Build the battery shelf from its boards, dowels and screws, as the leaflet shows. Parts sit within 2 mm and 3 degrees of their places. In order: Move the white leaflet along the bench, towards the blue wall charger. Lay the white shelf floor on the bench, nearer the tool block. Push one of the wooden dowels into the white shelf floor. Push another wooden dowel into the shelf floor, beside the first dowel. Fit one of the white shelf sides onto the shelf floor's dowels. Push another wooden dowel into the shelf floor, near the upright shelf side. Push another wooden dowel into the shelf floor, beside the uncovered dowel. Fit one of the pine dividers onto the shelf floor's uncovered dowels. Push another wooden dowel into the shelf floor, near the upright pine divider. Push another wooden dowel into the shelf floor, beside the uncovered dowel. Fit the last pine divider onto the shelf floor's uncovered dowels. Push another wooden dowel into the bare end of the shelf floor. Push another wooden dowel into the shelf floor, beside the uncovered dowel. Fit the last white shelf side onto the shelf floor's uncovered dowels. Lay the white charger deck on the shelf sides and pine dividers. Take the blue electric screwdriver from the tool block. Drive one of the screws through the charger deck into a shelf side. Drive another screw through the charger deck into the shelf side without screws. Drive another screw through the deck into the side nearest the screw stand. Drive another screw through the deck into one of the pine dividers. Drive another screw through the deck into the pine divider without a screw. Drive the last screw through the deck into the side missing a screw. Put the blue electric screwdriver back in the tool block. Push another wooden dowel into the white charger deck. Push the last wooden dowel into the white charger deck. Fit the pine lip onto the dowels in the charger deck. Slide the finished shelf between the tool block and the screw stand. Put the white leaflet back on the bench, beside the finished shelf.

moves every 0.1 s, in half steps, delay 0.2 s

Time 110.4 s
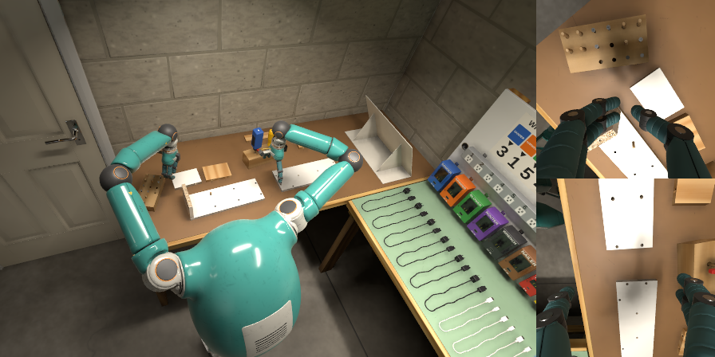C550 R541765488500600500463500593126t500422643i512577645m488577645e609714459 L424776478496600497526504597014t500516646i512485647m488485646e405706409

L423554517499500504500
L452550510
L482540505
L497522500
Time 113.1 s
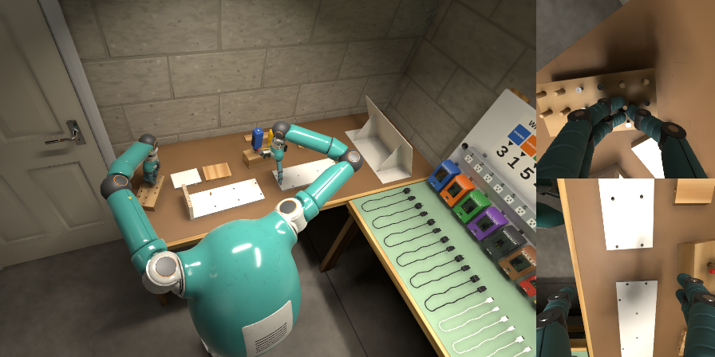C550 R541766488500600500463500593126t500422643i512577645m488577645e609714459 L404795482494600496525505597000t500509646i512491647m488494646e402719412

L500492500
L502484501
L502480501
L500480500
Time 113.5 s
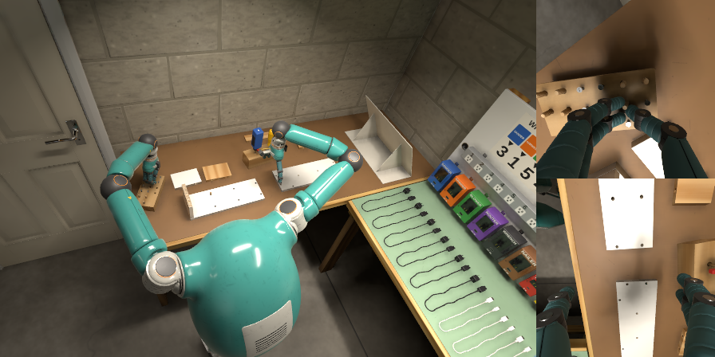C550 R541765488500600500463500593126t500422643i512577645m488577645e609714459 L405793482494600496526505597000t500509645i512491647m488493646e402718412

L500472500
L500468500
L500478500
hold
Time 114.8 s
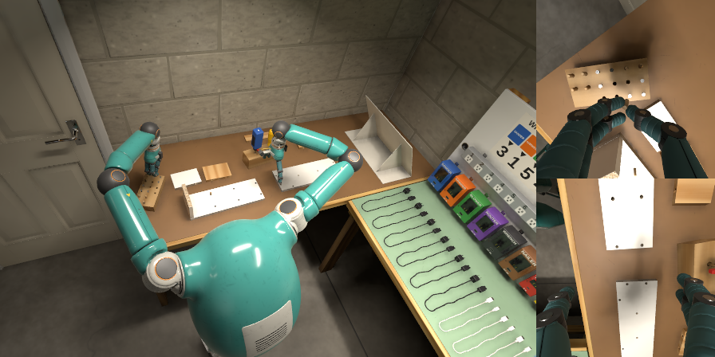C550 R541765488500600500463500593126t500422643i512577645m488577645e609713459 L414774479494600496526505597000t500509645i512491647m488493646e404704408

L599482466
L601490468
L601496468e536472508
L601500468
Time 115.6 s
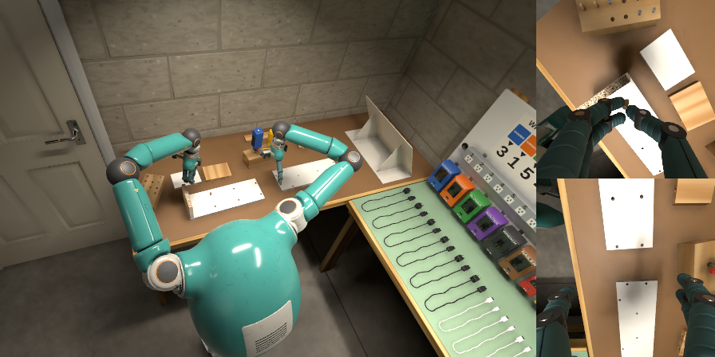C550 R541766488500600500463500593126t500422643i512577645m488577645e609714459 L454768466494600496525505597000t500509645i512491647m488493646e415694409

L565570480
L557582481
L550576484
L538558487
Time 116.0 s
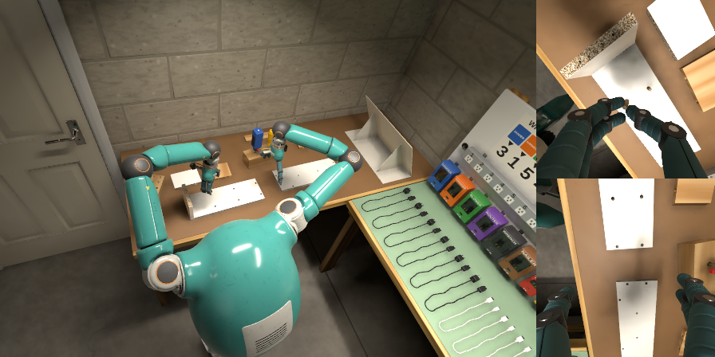C550 R541765488500600500463500593126t500422643i512577645m488577645e609714459 L472778460494600496525506597000t500509645i512491647m488493646e424695415

L525538493
L512520496
hold
hold
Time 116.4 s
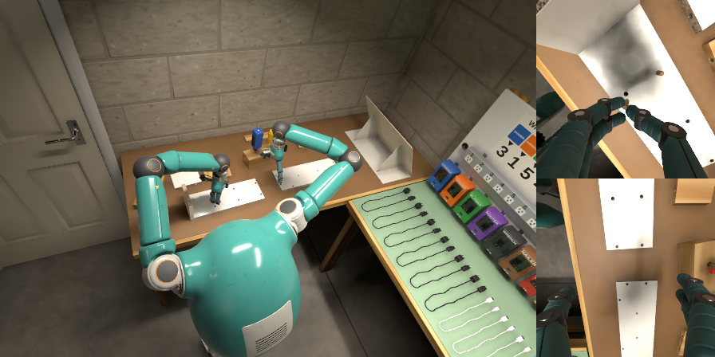C550 R541765488500600500463500593126t500422643i512577645m488577645e609714459 L481791457494600496525506597000t500509645i512491647m488493646e430701420

hold
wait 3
L496508499498500503500
L493514500497500508500e518500505
L492518501496500509500
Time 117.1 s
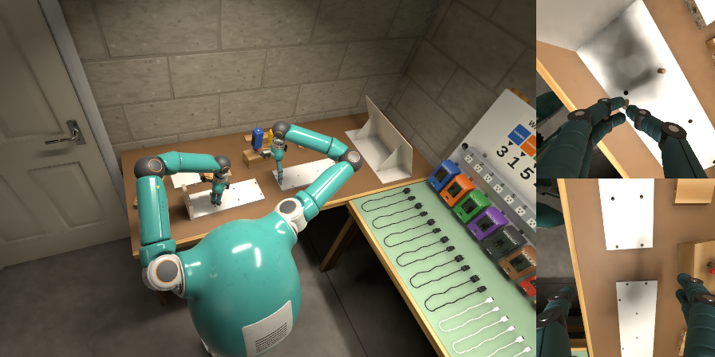C550 R541765488500600500463500593126t500422643i512577645m488577645e609714459 L481792457494600495525506597000t500509645i512491647m488493646e430702420

L493514503499500509500
L496514499
L500512500
L501512498
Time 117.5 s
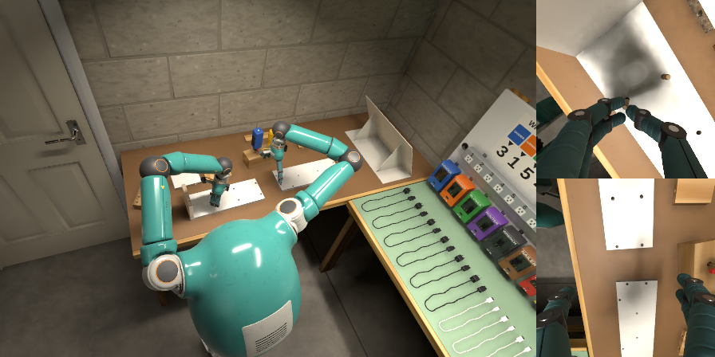C550 R541766488500600500463500593126t500422643i512577645m488577645e609714459 L479795457488599494525509596000t500509645i512491647m488493646e434702421

L500510500
L500506500
hold
hold
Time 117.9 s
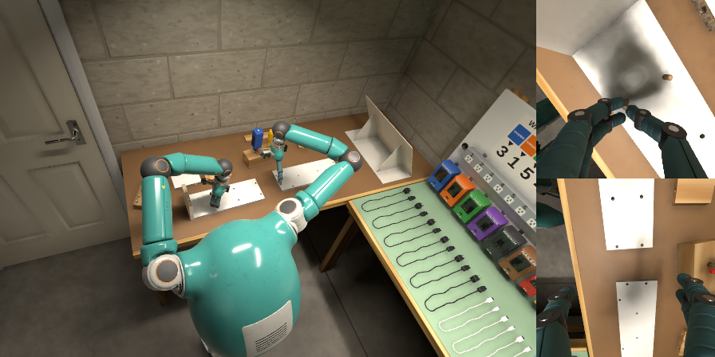C550 R541765488500600500463500593126t500422643i512577645m488577645e609714459 L479797458488599494525509596000t500509645i512491647m488493646e434704422

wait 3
L500504500
L500508500t500499500i500503499
Li500501500
Lt500501500i500499500m500499500
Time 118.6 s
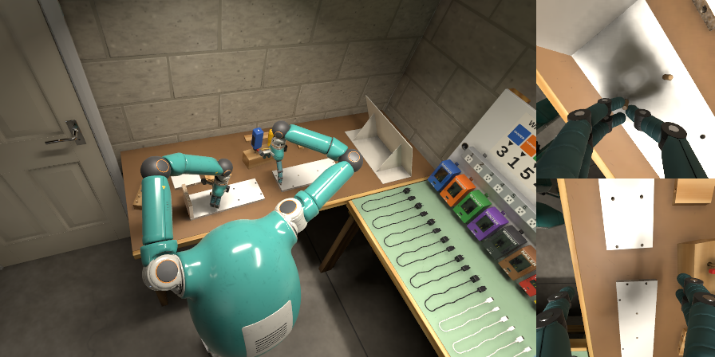C550 R541766488500600500463500593126t500422643i512577645m488577645e609714459 L479798458488599494525509596000t500508645i512491647m488493646e434704422

Lt500502500i500498500m500497500
Lt500504500i500497500m500496500
Lt500505500i500495500m500495500
Lt500505500m500495501
Li500497499m500496501
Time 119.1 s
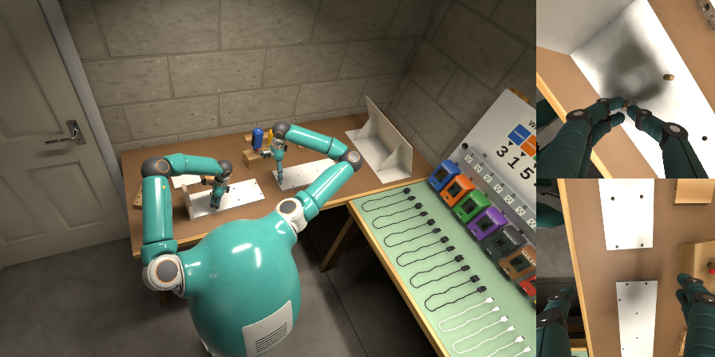C550 R541766488500600500463500593126t500422643i512577645m488577645e609714459 L479798457488599494525509596005t500512646i512489648m488491646e434704422

Lm500497501
hold
L500496500
L500482500m500499500
L500470497
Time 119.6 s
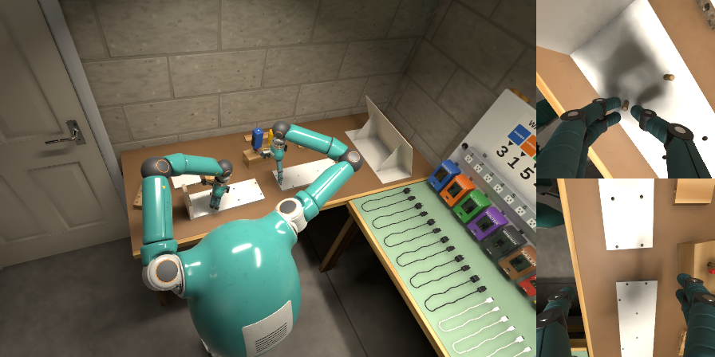C550 R541765488500600500463500593126t500422643i512577645m488577645e609714459 L479798457488599494525509596013t500516646i512485647m488486647e434704422

L491470489504502491500
L485480480510502482500
L484494481509500484500
L490506486506500487500
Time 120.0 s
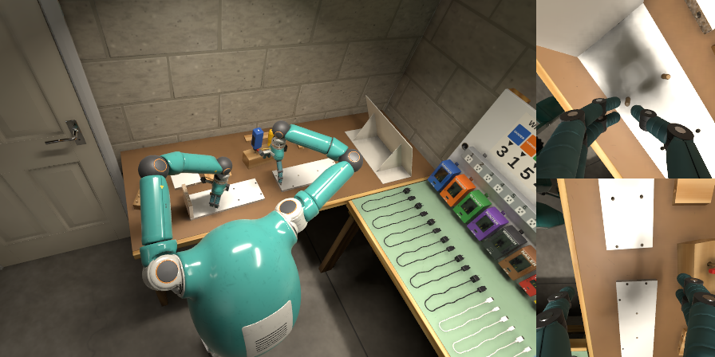C550 R541766488500600500463500593126t500422643i512577645m488577645e609714459 L478793456492600496526506596013t500516646i512485647m488485647e428700418

L497516493
L500518497
L500520500
L501524498
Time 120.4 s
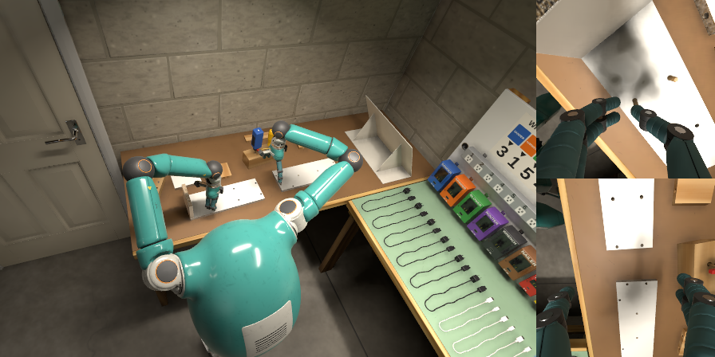C550 R541765488500600500463500593126t500422643i512577645m488577645e609714459 L477794454500600501526500596013t500516645i512485647m488485647e423700416

L500528497t500502501
L499530494t500503502
L499526494t500505502
Lt500506503
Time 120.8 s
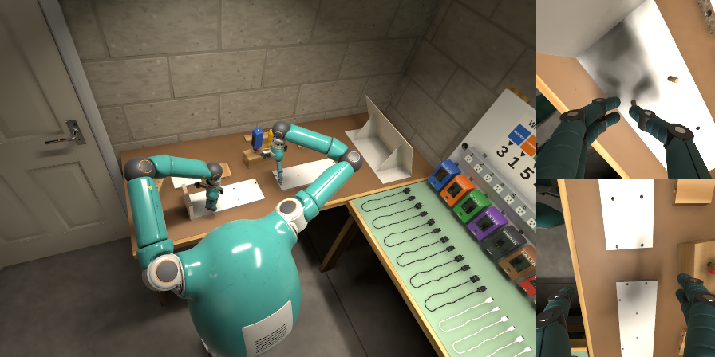C550 R541766488500600500463500593126t500422643i512577645m488577645e609714459 L477796454500600502526498597010t500513643i512485647m488485647e423701417

Lt500507504
Lt500508505
R496500502 L499520492
R476506510500508500500 L499502492494500501500t500509505
R455516520501520498500e463512543 L497478493t500510505
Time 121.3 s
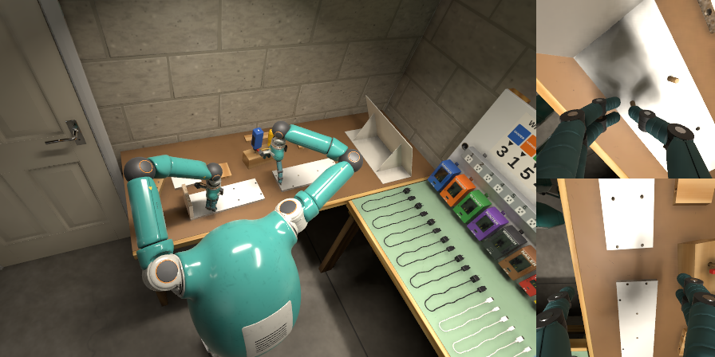C550 R541766488500600500463500593126t500422643i512577645m488577645e609714459 L477796454500600503526497596010t500513644i512485647m488485647e423701417

R436522526501538498500e444514556 L490446493
R426524526502552497500 L480418491t500500499
R423528527502560497500 L473410483t500495498
R422530528502562497500 L467410482t500495497
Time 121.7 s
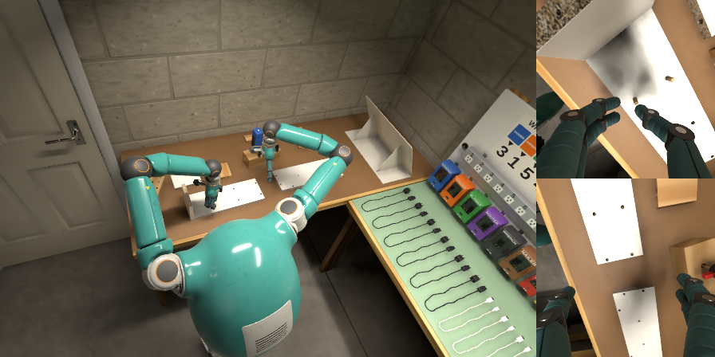C550 R529770493502600500488500599126t500422643i512577645m488577645e598717471 L475786452500600501526500597019t500522648i512485647m488485647e420695413

R423530530500562497500 L449428472e458458444
R423530530500562497500 L431448462t500498499e444468437
R425528528502562497500 L422468455
R423530527501562496500 L417478454
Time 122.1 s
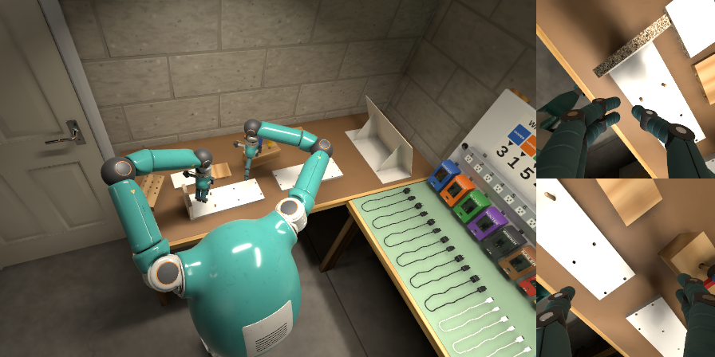C550 R512776499505600498534500594126t500422643i512577645m488577645e581723481 L464770446500600501526500597014t500517645i512485647m488485647e410687401

R422530528500562497500 L417484454
R426530529500562497500 L426486459
R426532529500562497500 L444488468
R426534529500560497500e419516507 L463492479
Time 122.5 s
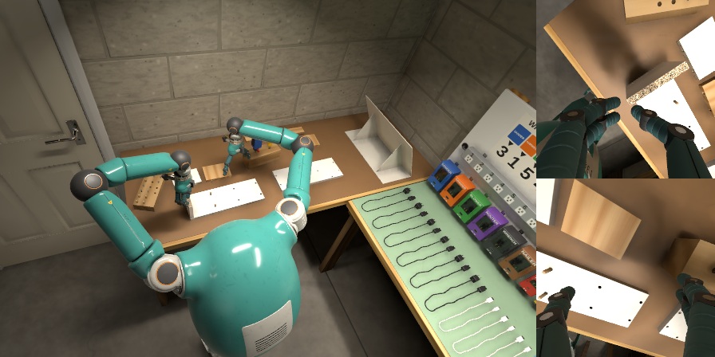C550 R495782505507600495573499569126t500422643i512577645m488577645e562728487 L447766437500600501526499597014t500516645i512485647m488485647e396687386

R426534529500550500500 L482498490e494496484
R429532529500538500500
R446524521500522500500
R462520513502510501500
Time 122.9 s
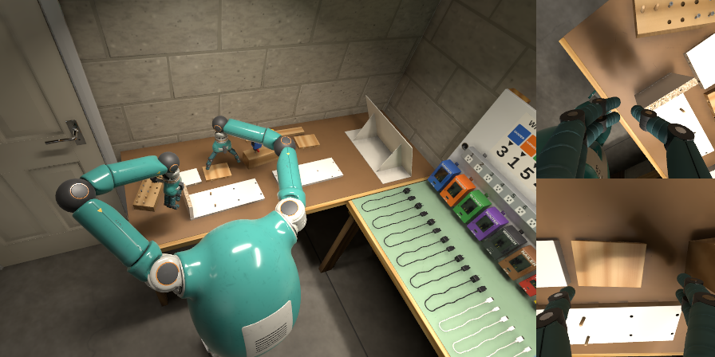C550 R479789512506599490593498537126t500422643i512577645m488577645e544732487 L442765434500600500526500596014t500516645i512485647m488485647e393686381

R480510508
hold
hold
L500500500
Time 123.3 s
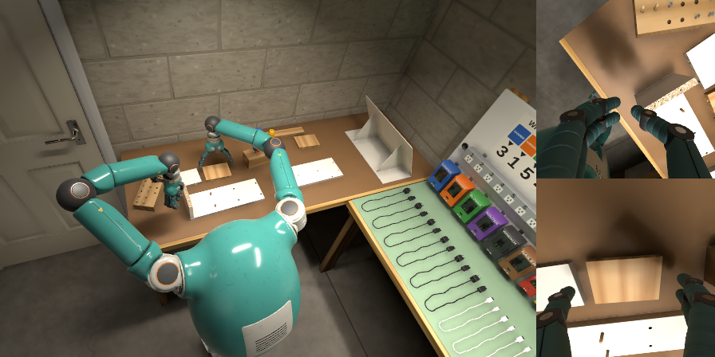C550 R474792513505599491595498532126t500422643i512577645m488577645e538734487 L442765434500600500526500597014t500516645i512485647m488485647e393687381

hold
hold
hold
R500512500
R499526502498498499500
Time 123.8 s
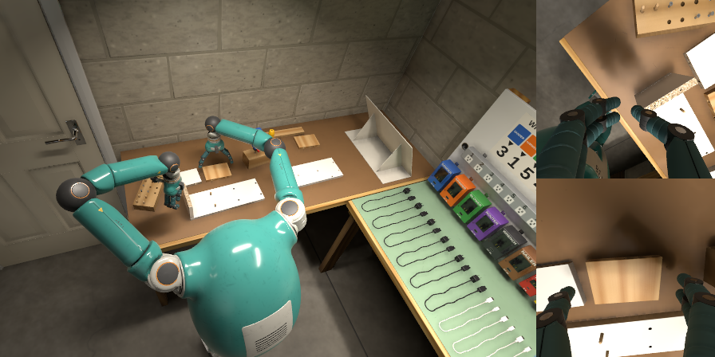C550 R474792514505599491595498532126t500422643i512577645m488577645e538733487 L442765434500600500526500597014t500516645i512485647m488485647e393687381

R499532502499498502500
R500532500
R500532500499500504500
R500534500497500505500
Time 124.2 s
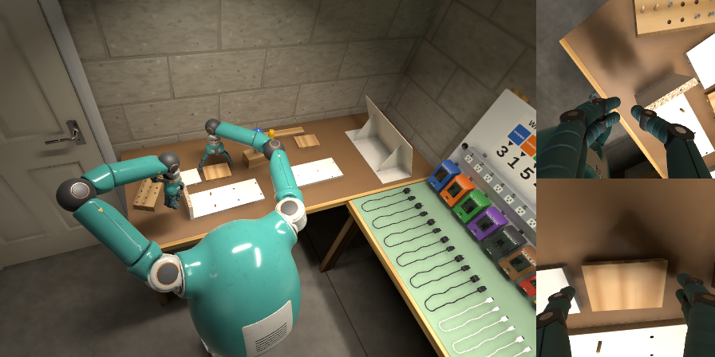C550 R474798514504599490594499533126t500422643i512577645m488577645e538737487 L442765434500600500526500597014t500516645i512485647m488485647e393687381

R500530500
R500524500499500504500
R500514500
hold
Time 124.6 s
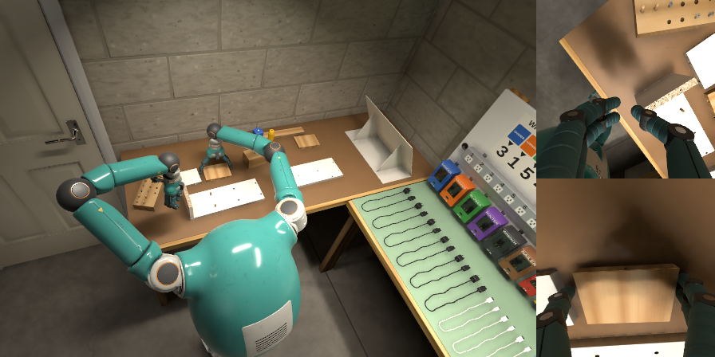C550 R474804514501599489594503533126t500422643i512578645m488577645e539741487 L442765434500600500526500597014t500516645i512485647m488485647e393687381

hold
Rt500507502i500496503m500497502
Rt500517502i500488502m500489502
Ri500487502
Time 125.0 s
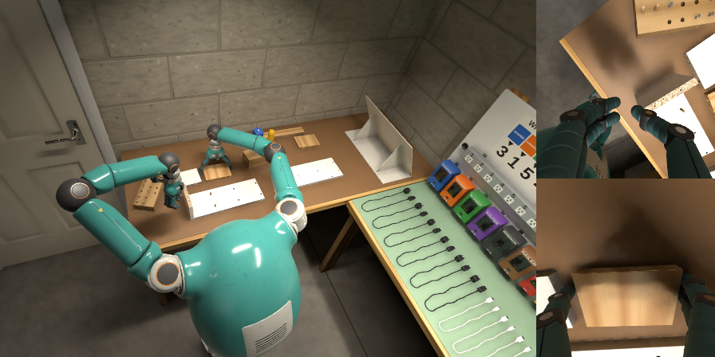C550 R473804514501599490594502533126t500423644i512578644m488577645e539741487 L442765434500600500526500597014t500516645i512485647m488485647e393687381

Rt500510501i500486502m500498501
Rt500497501i500491502m500503500
Rt500507504i500488505m500488504
Rt500516505i500482506m500479505
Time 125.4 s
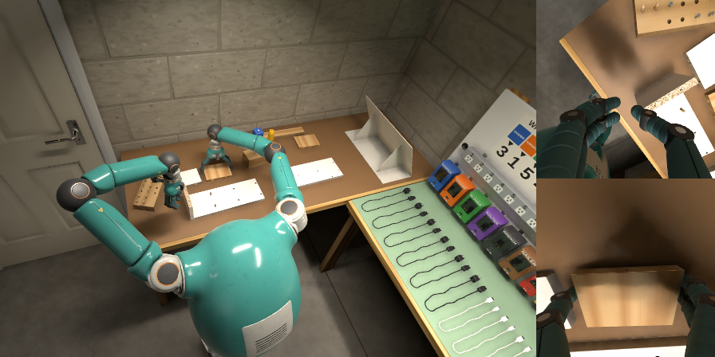C550 R474804514501599490594502533126t500431644i512575644m488576645e540741487 L442765434500600500526500597014t500516645i512485647m488485647e393687381

Rt500526505i500476507m500474506
Rm500478505
hold
Rt500525504m500478505
hold
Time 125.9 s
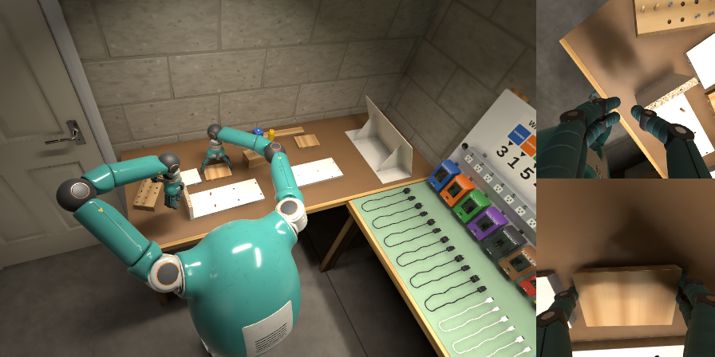C550 R474804514501599490594502533125t500431646i512573645m488573646e540740487 L442765434500600500526500597014t500516645i512485647m488485647e393687381

hold
R498486499
R498464499
R499444502499498502500
R501438498499492502500
R501442496500474500500e498466499
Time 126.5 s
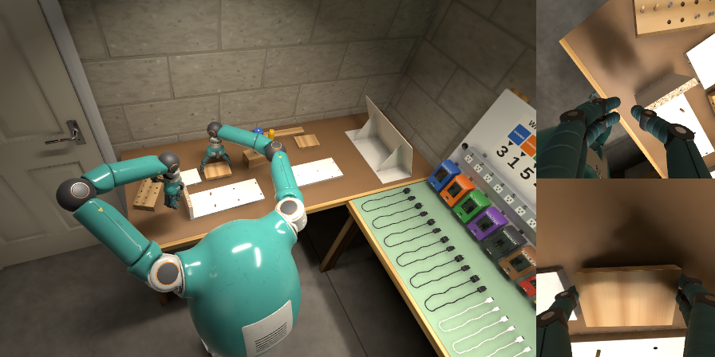C550 R474798514501599489594503534125t500431646i512572645m488572646e540738487 L442765434500600500526500597014t500516645i512485647m488485647e393687381

R499450494502456501500e498468499
R500458490508450506500e519474501
R503466482514450512500
R503470478519452515500
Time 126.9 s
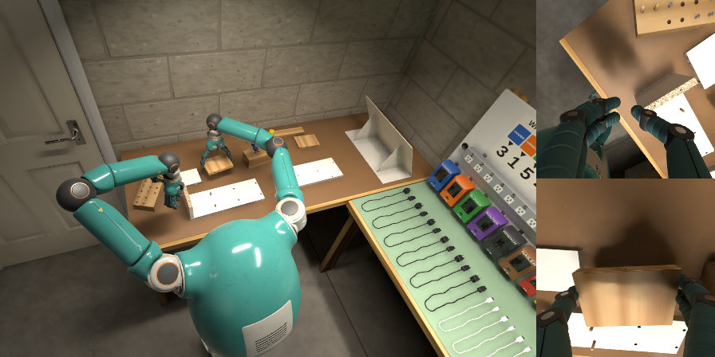C550 R474788513501600491584504554125t500430646i512572645m488572646e540732487 L442765434500600500526500597014t500516645i512485647m488485647e393687381

R503476475519454518500
R503484471519458525500
R504492466518460530500
R507498466515460530500
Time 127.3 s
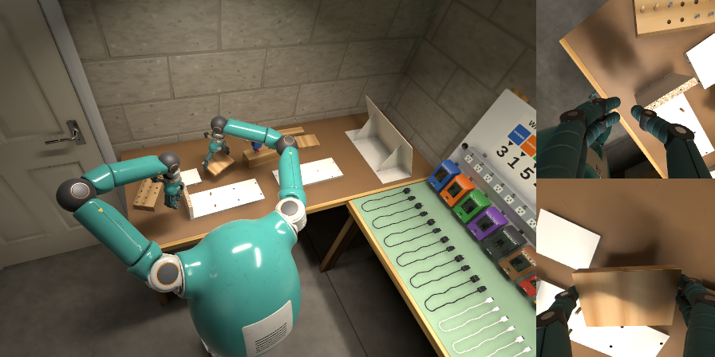C550 R474782508489599504559503580125t500430646i512572645m488572646e550729488 L442765434500600500526500597014t500516645i512485647m488485647e393687381

R506498463514460532500
R505498465513460534500
R506498467510460534500
R507500469506460533500e571510479
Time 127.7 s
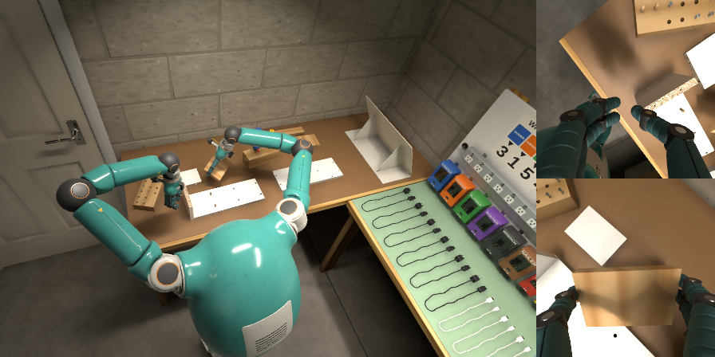C550 R475781500461592510529502596125t500430646i512572645m488572646e571732485 L442765434500600500526500597014t500516645i512485647m488485647e393687381

R507500469503460534500
R506500467501460537500
R506502467498460538500 L502500501
R506500470495460535500t500524504i500479505m500477505 L512498514500508500500
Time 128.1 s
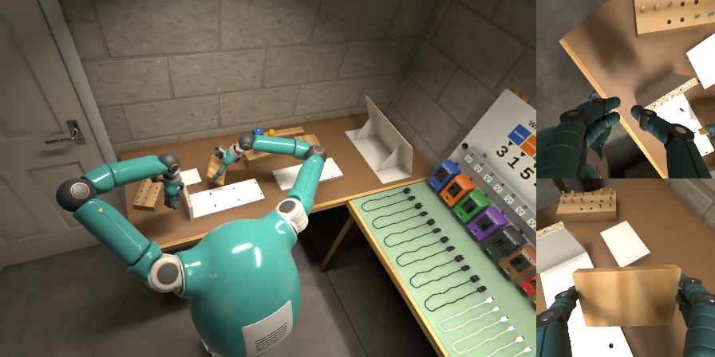C550 R475780494440580500502502600125t500430646i512572645m488572646e582734482 L442765434500600500526500597014t500516645i512485647m488485647e393687381

R505500472493460534500 L525496530500518500500
R503502471491462538500 L539494549500528500500
R502504465489466541500 L551492563500536500500
R504502459486478544500 L559492570500540500500
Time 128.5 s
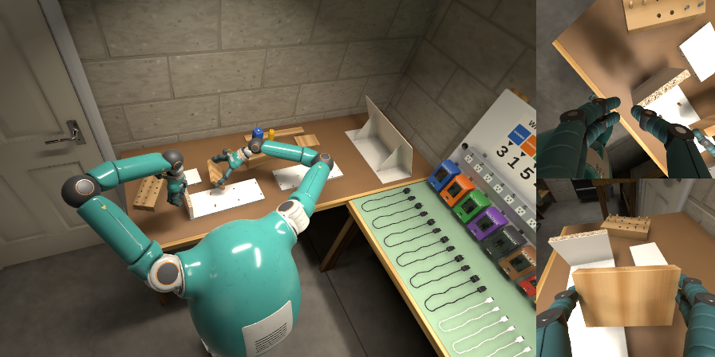C550 R476780485423558474469502595125t500430646i512572646m488572646e592744477 L447764440500600500538500593014t500516645i512485647m488485647e397687387

R504502452482490546500 L559492570502542501500e556510566
R506502443480498547500 L556492563502538501500e557510559
R505500437480500547500e524612441 L549494556500534500500e549512549
R503496446488500531500e515594447 L536496542501526498500
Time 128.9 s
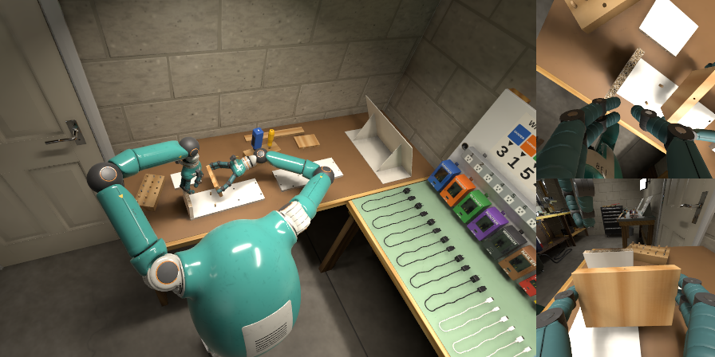C550 R477779475412525461460501591125t500430646i512572646m488572646e598762470 L459762454499600500563500577014t500516645i512485647m488485647e408690402

R503498461495500511500e510552465 L521498526503516500500
R502496477 L508496513
R500500490500500500500 L503500502500502500500
hold
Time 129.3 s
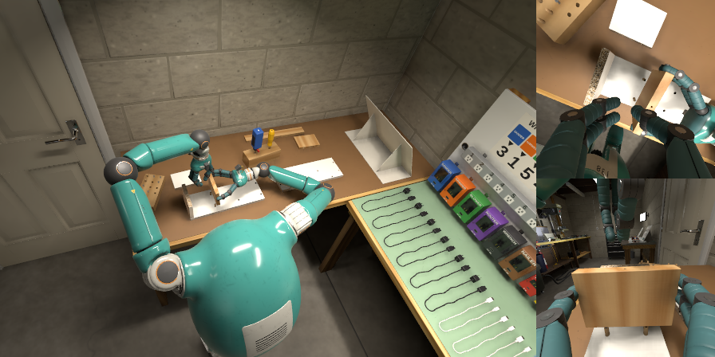C550 R478778466409511460460501592125t500430646i512572646m488572646e600774462 L465761461500600500573500568014t500516645i512485647m488485647e414691407

hold
hold
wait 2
R498510499498500503500
R498520499498500506500
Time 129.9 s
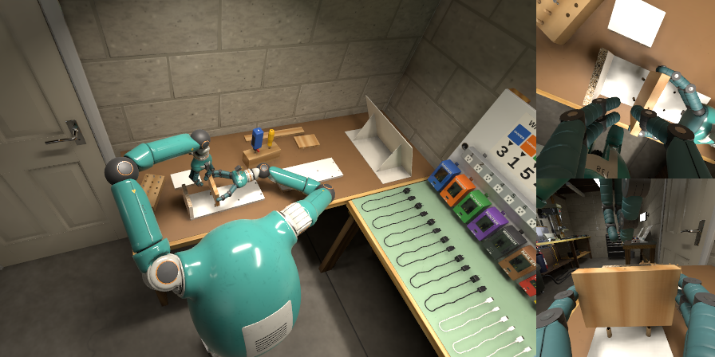C550 R477778466409511460460500592125t500430646i512572646m488572646e600774462 L465761461500600500573500568014t500516645i512485647m488485647e414691407

R498522499497500508500
R498518499498500506500 L502502501
R498516499 L507510505
R498512499 L513520506
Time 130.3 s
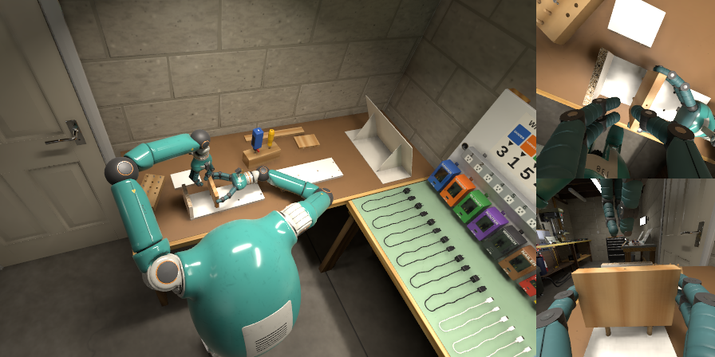C550 R477782466409505460460500592125t500430646i512572646m488572646e599781459 L465761461500600500573500568014t500516645i512485647m488485647e414692407

R500508500 L517528507
R500508500 L519530508
R500508500 L517528507
R501508498 L515522506
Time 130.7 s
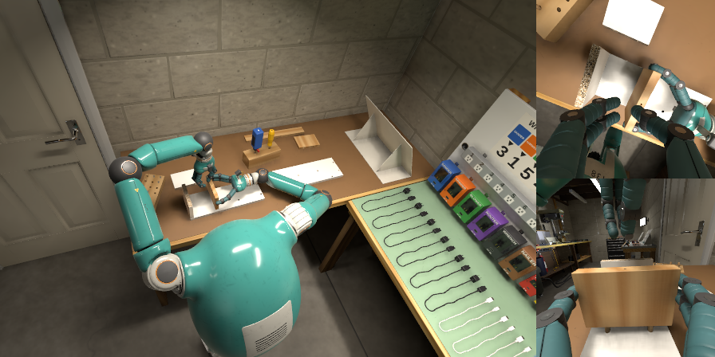C550 R477784466408505460460500592125t500430646i512572646m488572646e598782459 L468767463500600500573500568014t500516645i512485647m488485647e417694410

R501508498500500500500 L508514503
hold
L500500500
hold
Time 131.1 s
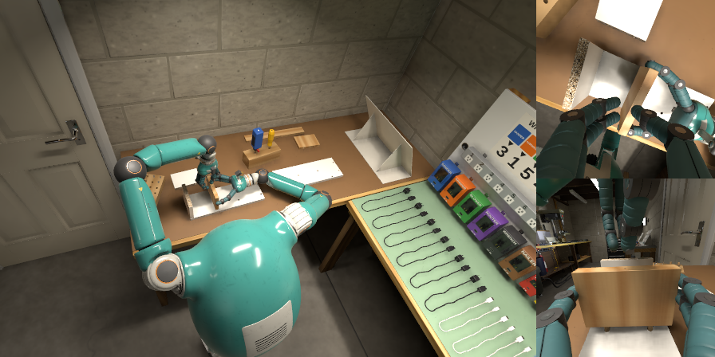C550 R477784466409505460460500592125t500430646i512572646m488572646e598783458 L470770463500600500573500568014t500516645i512485647m488485647e418696412

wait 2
L500510500
L502522501
R500506500 L502526501
L500520500
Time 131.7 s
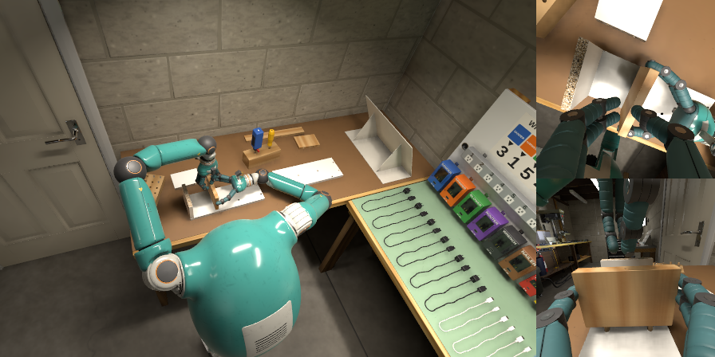C550 R477785466408505460460500592125t500430646i512572646m488572646e598783458 L470772463500600500573500568014t500516645i512485647m488485647e418697413

L500516500
Rt500518503i500485504m500482504 L498516499
Rt500506502i500495502m500494502 L498516499
Rt500499500i500501500m500501500 Lt500502501
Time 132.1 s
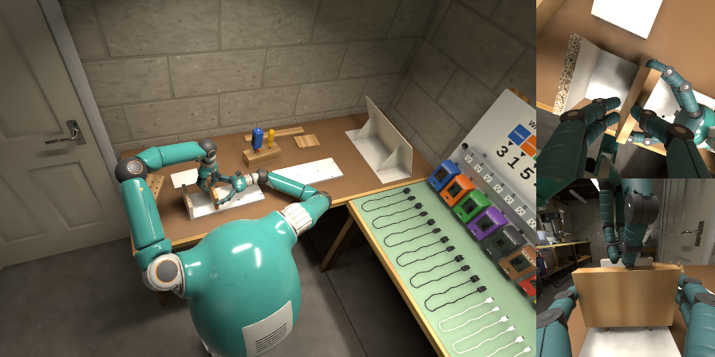C550 R477785466409505460460500592125t500430646i512572646m488572646e598783458 L471775464500600501573499568012t500514644i512485647m488485647e418698413

Rt500498500i500502500m500502500 Lt500503502
Rt500497500i500503500m500503500
Rt500496500i500503500m500503500 Lt500504502
Rt500494498i500505498m500505498
Ri500502499m500503498 Lt500505503
